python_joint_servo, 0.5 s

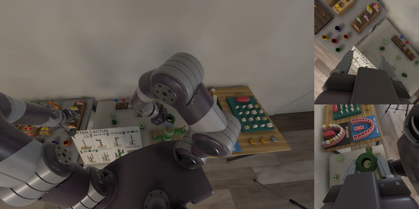R joints -33 -3 41 115 152 -64 -19, 244 -181 375, -20 -64 -75, -96 29 0, 56. L joints 20 20 -10 141 -7 3 8, 413 317 382, 40 15 -90, 35 -94 0, 78. Torso joints 803. Base. Head -20 57. Camera 7 -23 946, 51 -19 -84, -34 -94 0
right.servo_j([-0.579, -0.048, 0.720, 2.000, 2.653, -1.124, -0.331])
right.gripper.move(0.056)
left.servo_j([0.344, 0.355, -0.177, 2.462, -0.122, 0.055, 0.134])
left.gripper.move(0.078)
torso.move(0.803)
base.move(0.000, 0.000, 0.000)
head.move(-0.351, 0.990)

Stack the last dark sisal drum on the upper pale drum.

right.servo_j([-0.585, -0.031, 0.746, 2.007, 2.677, -1.109, -0.274])
right.gripper.move(0.046)
base.move(0.000, 0.000, 0.001)
